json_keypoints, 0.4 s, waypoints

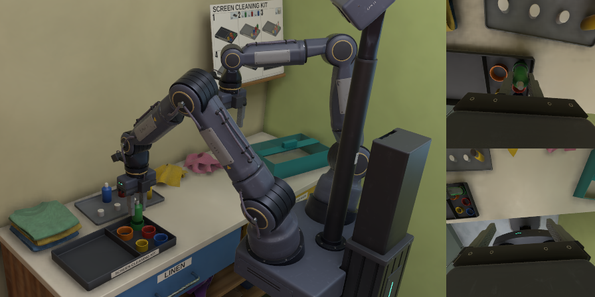R 377 28 292, 0 0 -100, 0 -100 0, 110. L 457 315 71, 0 0 -100, 1 -100 0, 30. Base. Camera -549 1070 854, 61 -68 -41, -72 -69 7
{"right": {"points": [376.8, 27.9, 412.0, 376.6, 92.7, 291.9, 376.6, -37.3, 292.1]}, "left": {"points": [457.0, 315.3, 190.8, 457.1, 290.1, 70.8, 456.7, 340.2, 70.7]}, "base": [0.0, 0.0, 0.000]}

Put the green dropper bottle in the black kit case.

{"right": {"points": [376.5, 27.9, 412.0, 376.5, 92.8, 292.0, 376.5, -37.2, 292.1]}, "left": {"points": [457.4, 315.1, 186.6, 457.7, 292.8, 66.7, 457.3, 337.2, 66.6]}, "base": [-0.1, 0.0, 0.000]}
